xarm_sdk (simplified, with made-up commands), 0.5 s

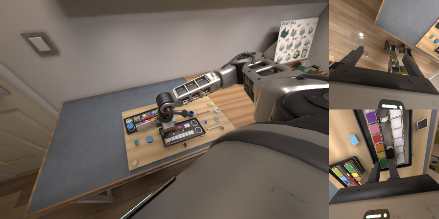R 331 -202 35, 1 0 -100, -96 26 -1, 24. L 300 300 321, 0 0 -100, 0 -100 0, 110. Base. Head -34 50. Camera 104 -43 534, 53 -36 -77, -56 -83 0
right.set_servo_cartesian([331.4, -202.0, 35.3, -179.6, 0.0, -105.4])
right.set_gripper_position(184)
left.set_servo_cartesian([299.9, 300.0, 321.0, 180.0, -0.1, 0.0])
left.set_gripper_position(850)
base.move(0.0, 0.0, 0.0)
head.move(-34.3, 50.0)

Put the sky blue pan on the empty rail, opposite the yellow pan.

right.set_servo_cartesian([333.5, -205.4, 58.4, -180.0, 0.2, -116.6])
right.set_gripper_position(215)
base.move(-0.1, 0.0, 0.0)
